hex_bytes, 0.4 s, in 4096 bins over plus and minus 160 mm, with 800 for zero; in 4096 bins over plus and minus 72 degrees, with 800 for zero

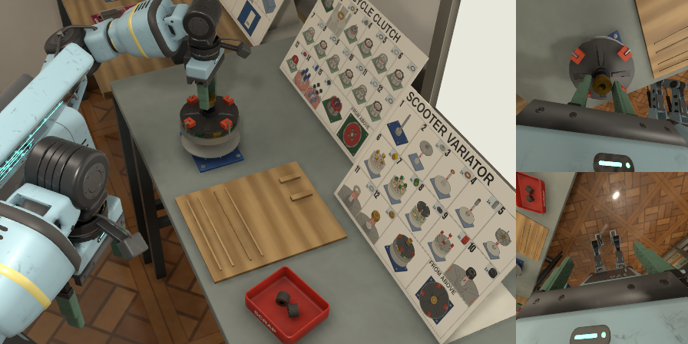R -214 743 542, 0 100 0, -34 0 -94, 110. L -112 955 1207, 0 100 0, -30 0 -95, 38. Base. Camera 1946, 0 70 71, 100 0 0

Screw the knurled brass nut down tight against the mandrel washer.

8008008008008008000008038008068087F52E7A6C800800800
